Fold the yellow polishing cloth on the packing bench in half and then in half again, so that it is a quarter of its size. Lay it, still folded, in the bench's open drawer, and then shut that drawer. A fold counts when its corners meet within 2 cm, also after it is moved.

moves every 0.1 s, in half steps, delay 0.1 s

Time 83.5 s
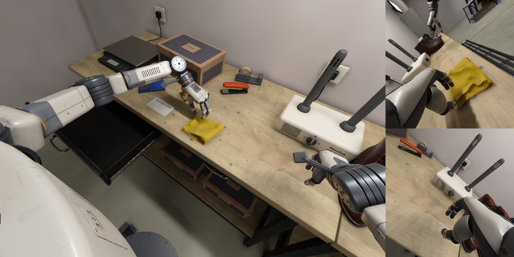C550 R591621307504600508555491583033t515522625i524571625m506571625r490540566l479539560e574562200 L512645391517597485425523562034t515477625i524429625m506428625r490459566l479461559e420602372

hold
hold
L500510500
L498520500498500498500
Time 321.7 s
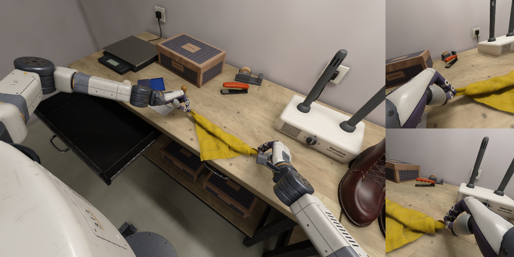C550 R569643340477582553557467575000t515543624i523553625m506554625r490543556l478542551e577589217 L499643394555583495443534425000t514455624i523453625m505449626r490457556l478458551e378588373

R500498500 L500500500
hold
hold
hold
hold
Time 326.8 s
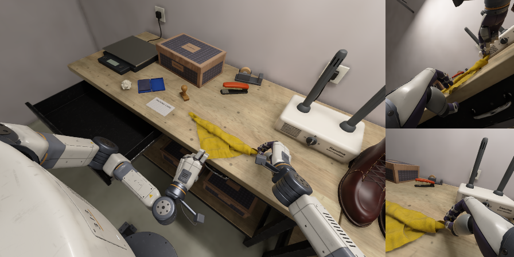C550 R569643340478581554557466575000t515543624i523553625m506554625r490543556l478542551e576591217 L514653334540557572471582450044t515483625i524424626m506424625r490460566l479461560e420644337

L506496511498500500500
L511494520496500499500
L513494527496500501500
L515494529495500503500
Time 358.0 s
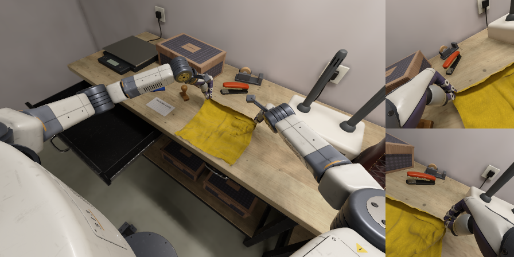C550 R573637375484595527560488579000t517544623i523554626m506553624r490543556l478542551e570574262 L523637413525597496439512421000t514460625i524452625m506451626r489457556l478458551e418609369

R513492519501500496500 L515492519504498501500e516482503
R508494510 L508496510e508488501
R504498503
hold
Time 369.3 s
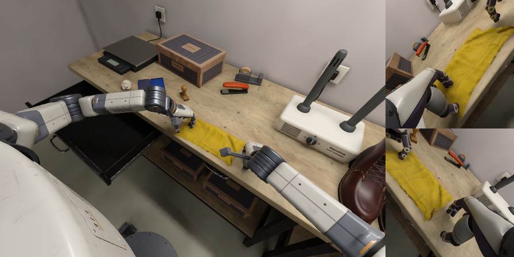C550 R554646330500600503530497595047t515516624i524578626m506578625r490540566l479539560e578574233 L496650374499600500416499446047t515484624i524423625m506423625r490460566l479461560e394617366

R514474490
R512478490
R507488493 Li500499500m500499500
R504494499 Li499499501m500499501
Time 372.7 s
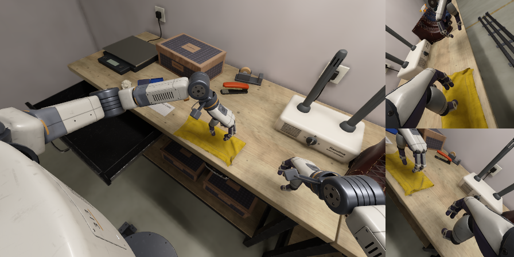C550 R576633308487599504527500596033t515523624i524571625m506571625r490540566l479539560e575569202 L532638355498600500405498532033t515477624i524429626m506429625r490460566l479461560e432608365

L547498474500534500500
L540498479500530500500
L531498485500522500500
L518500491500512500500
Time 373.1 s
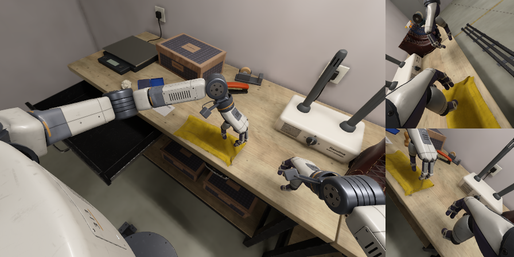C550 R576633308487599504527500596033t515523624i524571625m506571625r490540566l479539560e575569202 L542638350498600500416498554033t515477624i524429626m506429625r490460566l479461560e445605361

hold
hold
L500500500
hold
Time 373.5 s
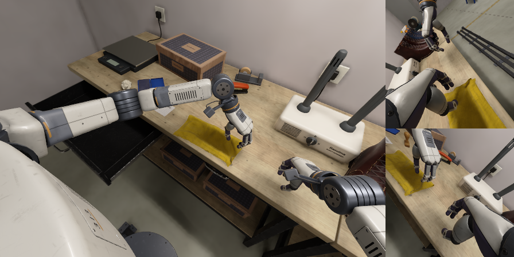C550 R576633308487599504527500596033t515523624i524571625m506571625r490540566l479539560e575569202 L544638349498600501419498558033t515477624i524429626m506429625r490460566l479461560e448604359

L500502500
L498516500500502500500
L496532501500504498500
L496546499500504498500
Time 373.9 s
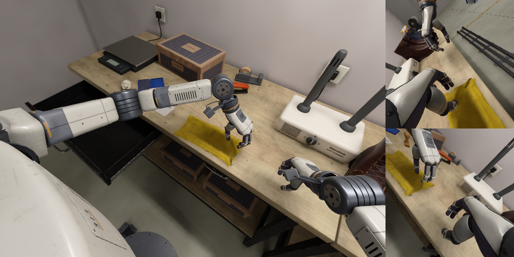C550 R576633308487599504527500596033t515523624i524571625m506571625r490540566l479539560e575569202 L544639349498600501419498559033t515477624i524429626m506429625r490460566l479461560e448605359

L498548500502504500500
L500540500
L500528500
L500522500
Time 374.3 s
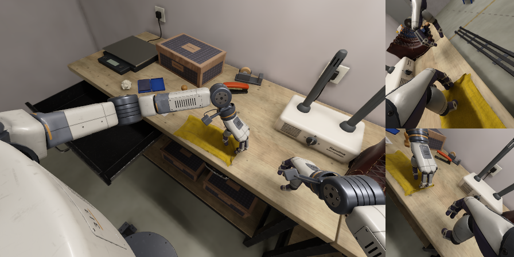C550 R576633308487599504527500596033t515523624i524571625m506571625r490540566l479539560e575569202 L544648349498600501421498561033t515477624i524429626m506429625r490460566l479461560e447609357

L500516500
L498514500500500500500
hold
hold
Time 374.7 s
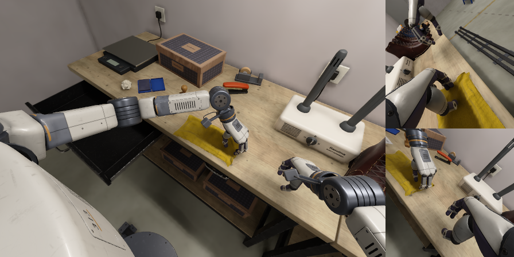C550 R576633308488599504527500596033t515523624i524571625m506571625r490540566l479539560e575569202 L544650348499600501421499561032t515477624i523430625m506430625r490460566l479461560e447610357

L498512502t500496500i500504500m500504500
L498510502
Lt500496500i500504500m500504500
L497510504t500497500i500504500m500504500
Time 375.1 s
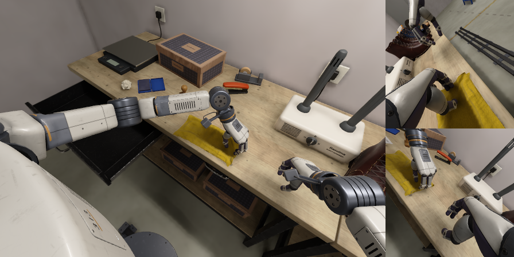C550 R576633308487599504527500596033t515523624i524571625m506571625r490540566l479539560e575569202 L544650348500600501421499561027t515474624i523432625m506433625r490460566l479461560e447610357

Lt500497500i500504500m500504500
Lt500497500i500504500m500504500
Lt500497500i500504500m500504500
Lt500497500m500504500
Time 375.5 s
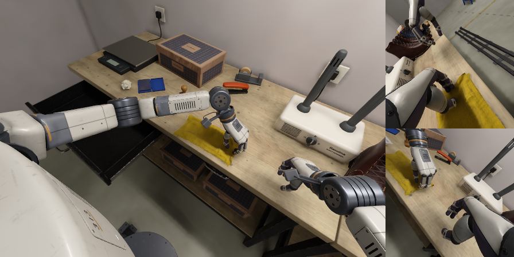C550 R576633308487599504527500596033t515523624i524571625m506571625r490540566l479539560e575569202 L544650348499600501421499561019t515471624i523437625m506437625r490460566l479461560e447610357

Lt500497500i500503500m500504500
Lt500502500i500503500m500504500
Lm500504500
Li500503501m500504501
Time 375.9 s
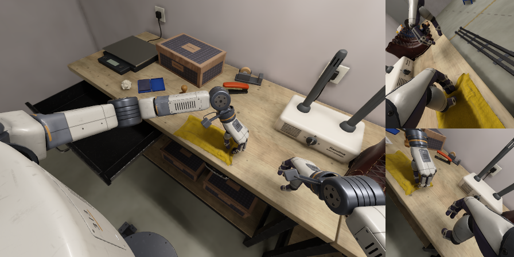C550 R576633308487599504527500596033t515523624i524571625m506571625r490540566l479539560e575569202 L544650348499600501421499561012t515468624i523441625m506443625r490460566l479461560e447610357

Lm500504501
Li500503500m500504500
L497512504i500505500m500505500
L497512504500500500500m500505500
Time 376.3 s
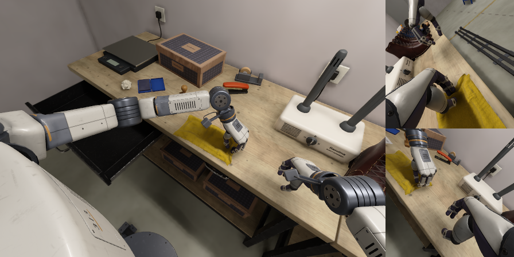C550 R576633308487599504527500596033t515523624i524571625m506571625r490540566l479539560e575569202 L544650348499600501421499561009t515471624i523445625m506448625r490460566l479461560e447610357

Li500504500m500504500
Li501504499
hold
Lt500494499i499500500m500501499r500500499
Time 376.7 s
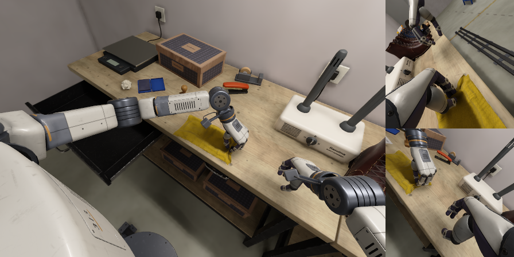C550 R576633308487599504527500596033t515523624i524571625m506571625r490540566l479539560e575569202 L544651348500600501421499561003t516471624i523452625m506453625r490460566l479461560e447610357

Lt500488497i499502499m499504498r500500497l500500497
Lt501482495i498505498m499507497l501500497
Lm499507497r500500497
Lt501484495r500500497l501499498
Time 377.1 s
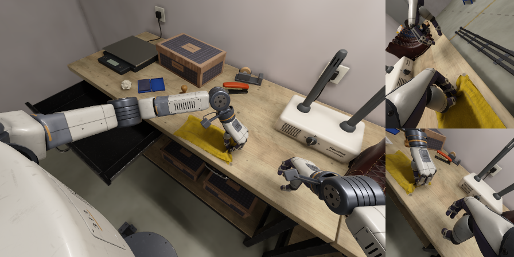C550 R576633308487599504527500596033t515523624i524571625m506571625r490540566l479539560e575569202 L544651348500600501421499561000t515468624i523453624m506455624r490460564l479461557e447610357

Lt501483495i498506498r500500497l501500498
Lr500500497l500500498
Lr500500497l500500498
Lt501483494l500500498
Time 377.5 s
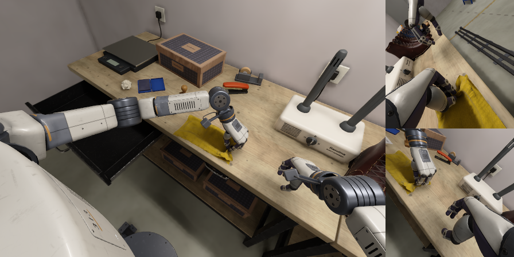C550 R576633308487599504527500596033t515523624i524571625m506571625r490540566l479539560e575569202 L544651348500600501421499561000t515467624i522453624m505455624r490460561l479460555e447610357

Li499506497r500499497l500499498
L498504502t501485495i499505498l500499498
L493488505t501487496m501504498e494490513
L486466512t500488497i499504499r500499499l500499499
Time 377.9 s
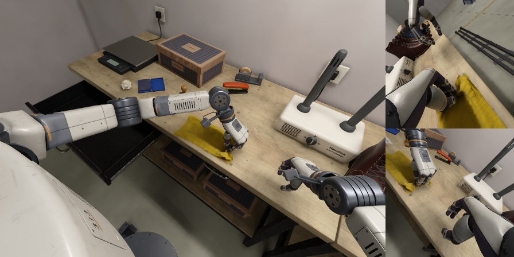C550 R576633308487599504527500596033t515523624i524571625m506571625r490540566l479539560e575569202 L544651348499600501421499561000t516466624i523453624m505456624r490459557l479459552e447610357

L472442521497500495500t500489497m500503498
L458436529492498490500r499499499
L444446541488498486500r499499499
L434462549487498483500
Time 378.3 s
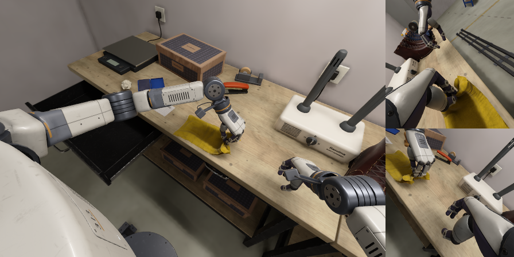C550 R576633308487599504527500596033t515523624i524571625m506571625r490540566l479539560e575570202 L538641352503600499420503561000t516467624i523454624m506455624r490458556l478458551e440608362

L430478552485498483500t500489497
L434488551486498485500r500499500
R500500500 L448496541488498488500m500503499
L464500528492498490500
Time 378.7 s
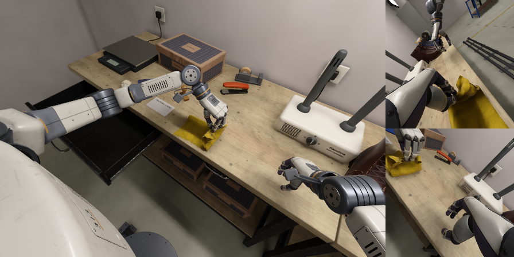C550 R576633308487599504527500596033t515523624i524571625m506571625r490540566l479539560e575570202 L525635362515598489421518558000t516467624i523454624m506456624r490457556l478458551e424612367

L481502513
hold
hold
hold
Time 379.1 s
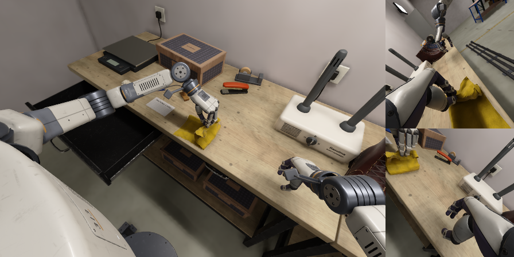C550 R576633308487599504527500596033t515523624i524571625m506571625r490540566l479539560e575570202 L520635366519597486421524557000t516467624i523454624m507456625r490457556l478458551e418614367

hold
Lt500490497
L502500498
hold
hold
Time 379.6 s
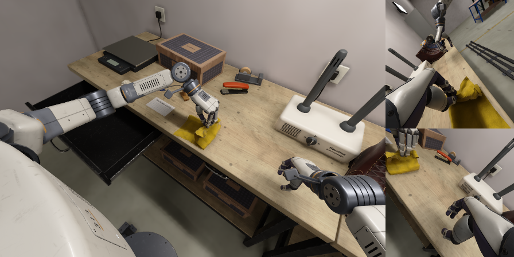C550 R576633308487599504527500596033t515523624i524571625m506571625r490540566l479539560e575570202 L520635366519597486421524557000t516467624i523454624m507456625r490457556l478458551e419614367

hold
R487498514500498502500 L484508507494498491500
R473498528500494502500 L467518514487496481500
R455496545500492500500e510486546 L453530522482496474500
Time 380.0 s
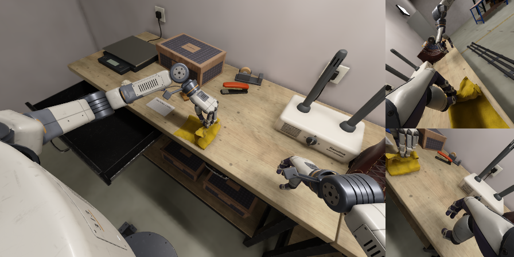C550 R575633310486599504526500597033t515523624i524571625m506571625r490540566l479539560e575570203 L519636366523596483422528555000t516467624i523454624m507456625r490457556l478458551e417615366

R445494555500492500500 L451536524481496470500
R440494560500490500500 L453542522479494470500e440546471
R440496560500490500500 L458542519481494472500
R443496559500490500500 L471532513489496482500
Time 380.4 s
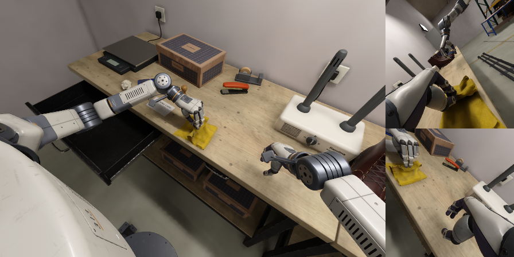C550 R563632321486599502519500598033t515523624i524571625m506571625r490540566l479539560e578567214 L510643371543586472428551547000t516467624i523454624m507456625r490457556l478458551e404625361

R443496559500490500500 L482524509495498493500
R443496559500492502500 L491512504498500498500
R443496557502492502500e496492568
R455496547502492500500
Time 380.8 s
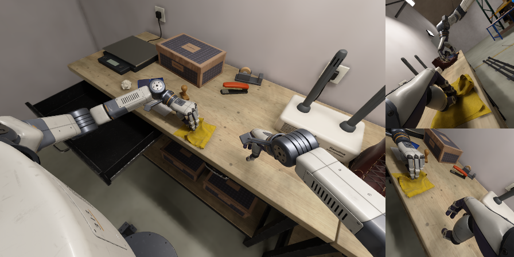C550 R551631334486599501513501599033t515523624i524571625m506571625r490540566l479539560e578566229 L506647372549582469431558544000t516467624i523454624m507456625r490457556l478458551e400629358

R467496535
R483500515500498500500
R495500503
hold
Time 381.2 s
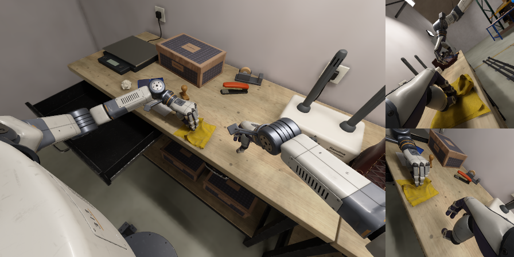C550 R545631340486599501509500600033t515523624i524571625m506571625r490540566l479539560e577565238 L506647372548582469431557544000t516467624i523454624m507456625r490457556l478458551e400629358

hold
hold
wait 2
R498498500
hold
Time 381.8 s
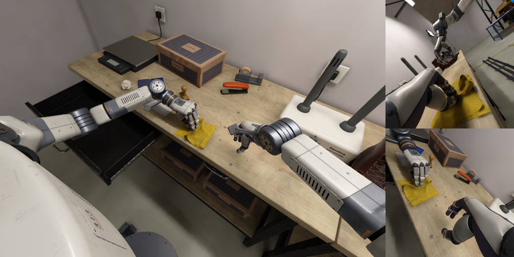C550 R545631340486599501509500600033t515523624i524571625m506571625r490540566l479539560e577565238 L506647372548582469431557544000t516467624i523454624m507456625r490457556l478458551e400629358

hold
hold
L498500502500506500500
L495500503500512500500
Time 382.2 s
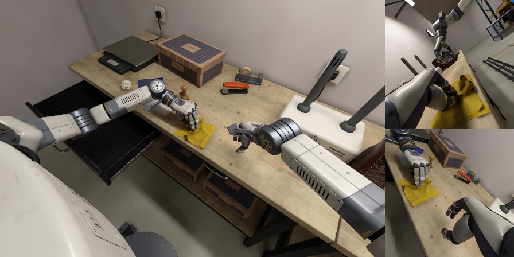C550 R545630339486599501509500600033t515523624i524571625m506571625r490540566l479539560e577565238 L506647372548582469431557544000t516467624i523454624m507456625r490457556l478458551e400629358

L495500505500514500500
L497500506500512500500
L497500504500508500500
hold
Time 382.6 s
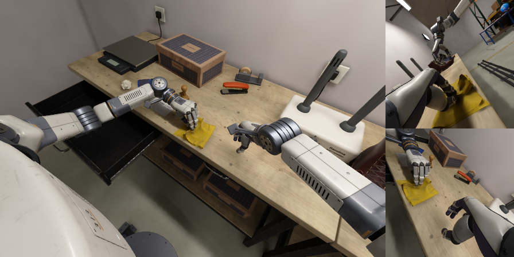C550 R545630340486599501509500600033t515523624i524571625m506571625r490540566l479539560e577565238 L505647373545582465436557550000t516467624i523454624m507456625r490457556l478458551e403627359

hold
hold
L500498500m499502498
L500496502502500502500t499493498i500499500m500497499r500501501l500500501
L493494505506500509500t499502499i501488502m500485501r500501502
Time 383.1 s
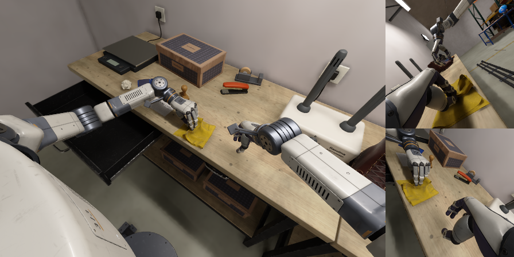C550 R545630339486599501509500600033t515523624i524571625m506571625r490540566l479539560e577565238 L505647373545582464436557551000t516467624i523454624m506455624r490457556l478458551e404627359

L486494508513498517500t499509500i503479501m500480501r500503506l501502504
L481496513518498524500t499512501i502478501m500479501r500502508l501502507
L479496517521498528500i500485499l501502506
L477498516523496531500t500504500i499492499r500499503l500501504
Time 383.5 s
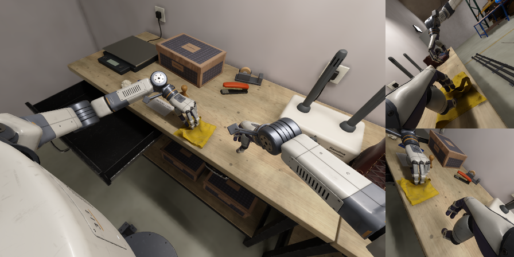C550 R545630339486599501509500600033t515523624i524571625m506571625r490540566l479539560e577565238 L502646375534590474429543555027t515475625i525434626m507433625r490460564l479460557e402623362

L477502516523496531500r500500502
L477504514523496531500r500500501
L477502516523498531500
L474502518521498530500
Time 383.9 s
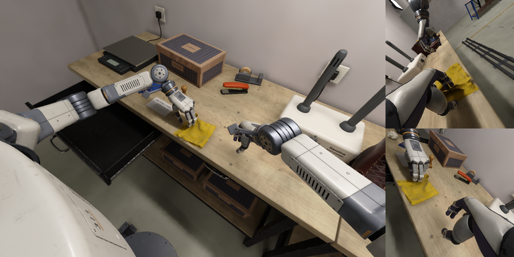C550 R545630339486599501509500600033t515523624i524571625m506571625r490540566l479539560e577565238 L496647379513599490420516558033t515477624i524429625m507429625r490460566l478461560e400616367

L474500520518498526500
L472482519512498514500
L472462519
R500500500 L479452515
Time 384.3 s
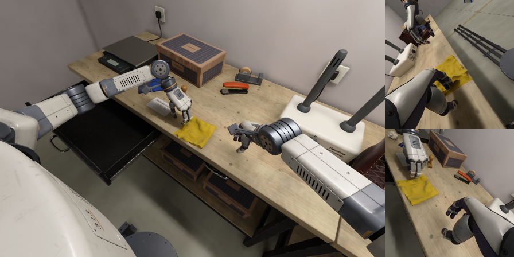C550 R545631339485599501509500600033t515523624i524571625m506571625r490540566l479539560e577565238 L490645384499600501418498558034t515478624i524429625m507429625r490460566l478461560e400611369

L486458508e494476511
L497474504
L500490500500500502500
hold
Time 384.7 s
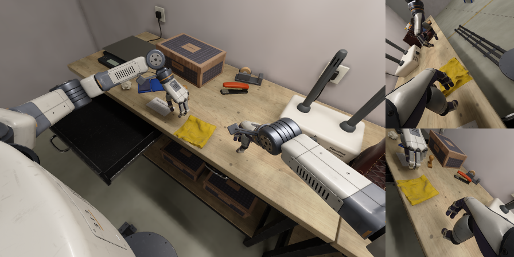C550 R545630339486599501509500600033t515523624i524571625m506571625r490540566l479539560e577565238 L487637385499600501418498558034t515478624i524429625m507429625r490460566l478461560e397607371

hold
hold
L515502486t500507500i500493500m500493500
L532502471
L546504457500498498500
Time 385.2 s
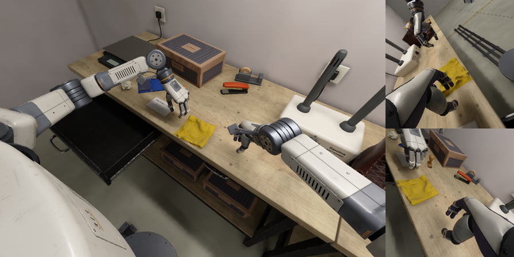C550 R545630340486599501509500600033t515523624i524571625m506571625r490540566l479539560e577565238 L488637384498600501418498558037t515479624i524427625m507427625r490460566l478461560e398607371

L554506451
L555508445498498498500
L554512447498498498500
L545528455
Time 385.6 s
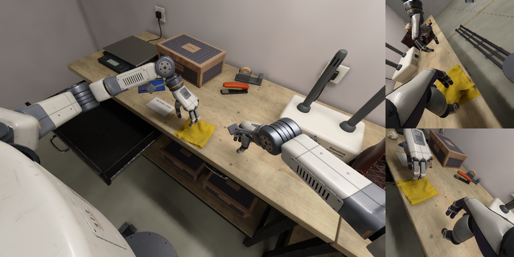C550 R545631339486599501509500600033t515523624i524571625m506571625r490540566l479539560e577565238 L499639374499600501418499557047t515484624i524422625m507422625r490460566l478461560e405610370

L535544466500498498500
L519546483
L505538495
L500530500
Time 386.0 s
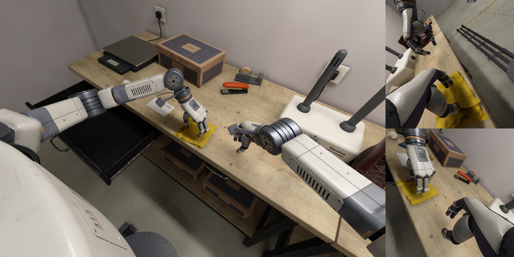C550 R545631339486599501509500600033t515523624i524571625m506571625r490540566l479539560e577565238 L506646367500600501417500556047t515484624i524422625m507422625r490460566l478461560e410614368

L500522500498498500500
L500512500
L500504500500500500500
Lm499499500
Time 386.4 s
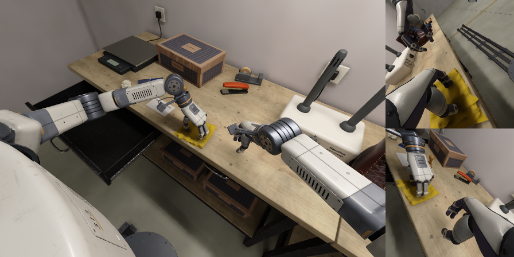C550 R545630339486599501509500600033t515523624i524571625m506571625r490540566l479539560e577565238 L506650367500600500416500555048t515485624i524422625m507423625r490460566l478461560e410616367

Li499500500
hold
Lm500499500
L496504497
L492504490500504500500
L485504483500506500500m500499501
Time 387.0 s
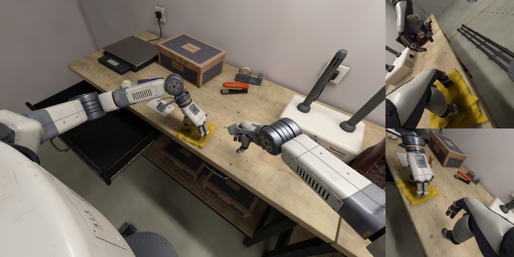C550 R545630339486599501509500600033t515523624i524571625m506571625r490540566l479539560e577565238 L506650367500600500417500555048t514485624i523422625m506422625r490460566l478461560e409616367

L482504478500506502500i501500501
L482504478500506502500t502499501
L483504481498508502500
L485500483t501500500m501499500
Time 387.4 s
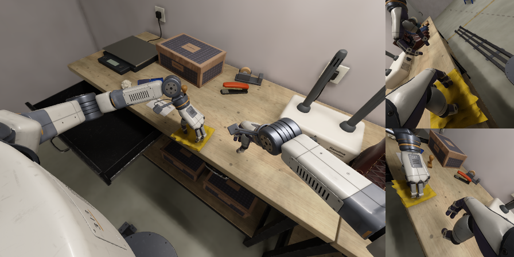C550 R545630339486599501509500600033t515523624i524571625m506571625r490540566l479539560e577565238 L503650363500600500419500559048t515485624i524422626m506422625r490460566l478461560e407617367

L490484490
L490468498500498498500i500500499
L483458503499490496500m500501500e472482509
L473464503497480491500
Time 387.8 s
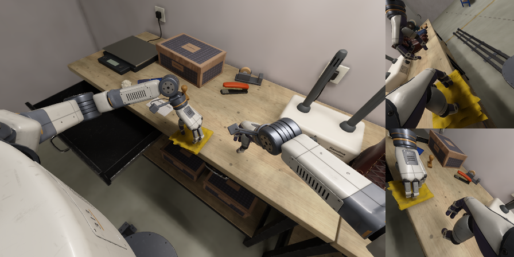C550 R545631340485599501509500600033t515523624i524571625m506571625r490540566l479539560e577565238 L501647361501600500420501560048t515484625i524422626m507421626r490460566l478461560e405616367

L467476504496472489500
L462488505494470487500
L460490507494468487500
L462490505496468487500
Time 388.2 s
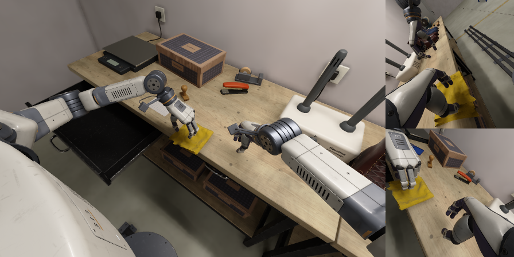C550 R545630339485599501509500600033t515523624i524571625m506571625r490540566l479539560e577565238 L495641362508600498411508545048t515484625i524422625m507422626r490460566l478461560e392615367

L463490503496468487500
L463492503494470487500
L462492505494470487500
L467492504496472489500
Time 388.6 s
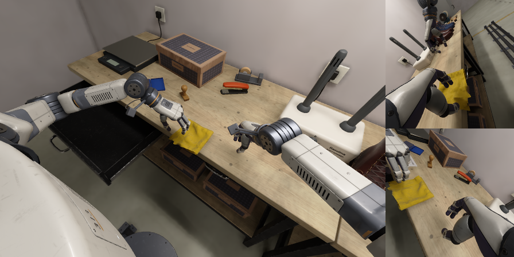C550 R545630339485599501509500600033t515523624i524571625m506571625r490540566l479539560e577565238 L487639363518598498404518523048t515484625i524422625m507422626r490460566l478461560e377614363

L471492503496476491500
L482494501497484493500
L492498501499492496500
hold
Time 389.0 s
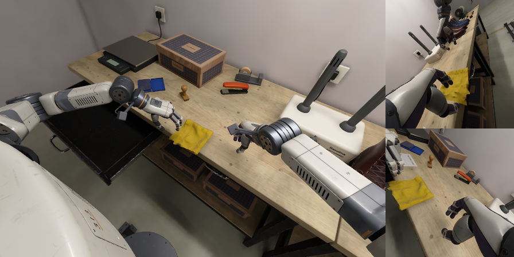C550 R545630339485599501509500600033t515523624i524571625m506571625r490540566l479539560e577565238 L481638363525597498403526505048t515484625i524422625m507422626r490460566l478461560e366612359

hold
hold
L503504492500490498500
L507508485501480492500
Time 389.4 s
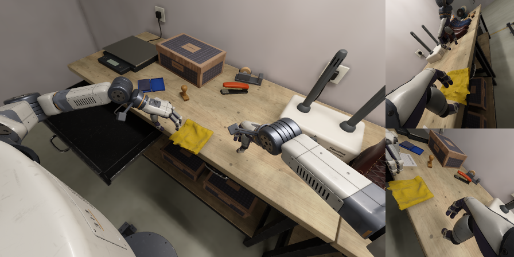C550 R545631339486599501509500600033t515523624i524571625m506571625r490540566l479539560e577565238 L481638363526596499404526504048t515484625i524422625m507422626r490460566l478461560e365612359

L510510477504474489500
L512510476504470489500t499500500
L514510476502468486500
L514512476502468486500
